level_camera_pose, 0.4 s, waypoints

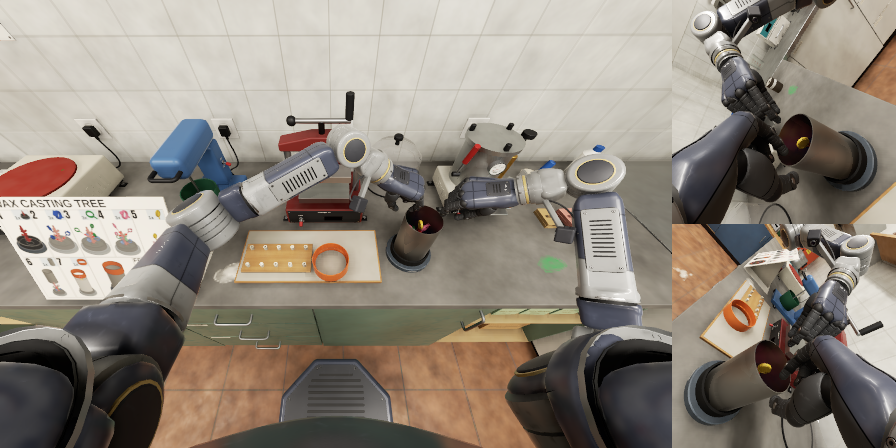R 289 432 356, -20 94 29, -97 -24 10, 12, tips 15 28 124, 15 67 125, 6 43 74, -10 41 65, -22 39 59. L 170 426 374, 20 95 23, -97 16 21, 12, tips 15 -28 125, 15 -67 125, 6 -43 74, -10 -40 66, -22 -40 59. Base. Head 0 53. Camera 641, 0 80 61, 100 0 0
R572608339480594529403476510012t500500500i500500500m500500500r500500500l500500500 L543606344520595523403516521012t500500500i500500500m500500500r500500500l500500500 B500500500 E500500

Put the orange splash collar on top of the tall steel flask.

R567605338482595526404478517012m500500501 L529602342517596523402514516012t500499500i499500500m500499501r500501500l501501501
